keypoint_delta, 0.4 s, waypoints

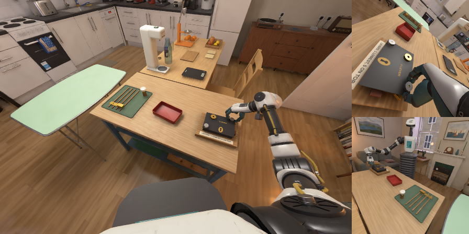R 357 587 449, 1 100 -1, -82 1 57, 33, tips 15 23 124, 24 70 125, 6 71 125, -10 40 62, -22 39 56. Base. Head -8 49. Camera 1425, 0 78 62, 100 0 0

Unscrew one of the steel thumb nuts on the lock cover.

R500500500463500483532499518t500500500i500501500m500500500r500500503l501500502 B500500500
